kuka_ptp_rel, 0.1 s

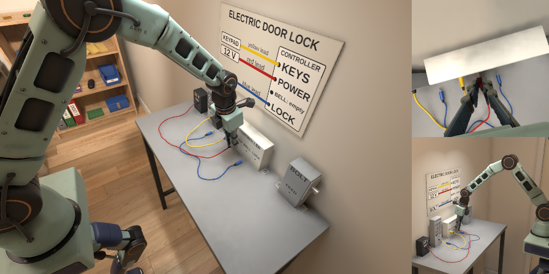R joints -8 36 2 98 -4 33 9, 603 89 62, 24 2 -97, 7 -100 0, 13. Torso joints 353. Base. Camera 261 -351 615, 34 64 -69, 89 -46 0

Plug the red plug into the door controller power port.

PTP_REL {A1 0.03, A2 0.44, A3 0.02, A4 -0.71, A5 0.01, A6 0.31, A7 -0.05}
GRIP(0.2)
